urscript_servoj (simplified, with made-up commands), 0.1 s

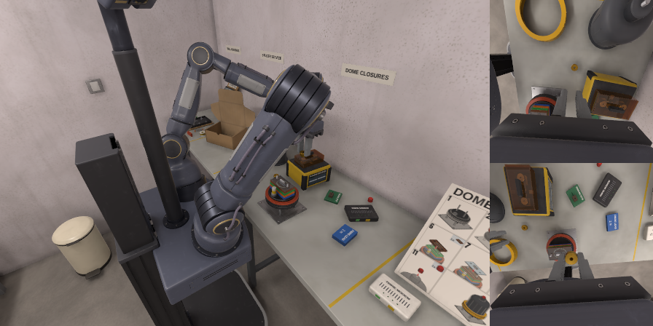R joints 8 23 41 96 -33 79 -138, 424 -121 1128, 0 0 -100, 0 -100 0, 24. L joints -20 34 5 93 -23 63 -53, 461 67 1045, 0 0 -100, 100 0 0, 16. Torso joints 573. Base. Camera -90 -644 1548, 40 74 -54, 86 -51 -7
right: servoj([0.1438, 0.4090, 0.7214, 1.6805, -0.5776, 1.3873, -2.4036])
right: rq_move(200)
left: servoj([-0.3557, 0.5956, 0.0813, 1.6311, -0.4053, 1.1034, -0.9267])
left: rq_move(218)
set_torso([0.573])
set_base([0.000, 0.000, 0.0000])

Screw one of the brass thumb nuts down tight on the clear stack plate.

right: servoj([0.1963, 0.3880, 0.7940, 1.8637, -0.5942, 1.2708, -2.6538])
right: rq_move(253)
left: servoj([-0.2465, 0.5925, 0.0662, 1.5456, -0.4084, 1.1481, -1.0715])
